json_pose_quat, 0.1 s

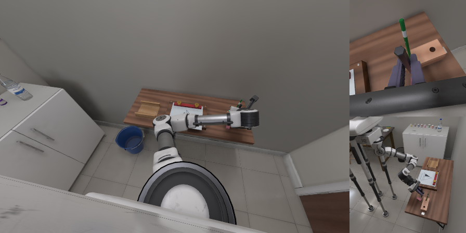R 734 -255 117, 75 -15 -64, -20 -98 -1, 12. Base. Camera 244 14 625, 60 11 -79, 18 -98 0
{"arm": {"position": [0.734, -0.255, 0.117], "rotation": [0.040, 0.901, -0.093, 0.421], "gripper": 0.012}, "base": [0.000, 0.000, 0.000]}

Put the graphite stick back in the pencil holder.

{"arm": {"position": [0.750, -0.295, 0.118], "rotation": [0.039, 0.902, -0.080, 0.422], "gripper": 0.000}}
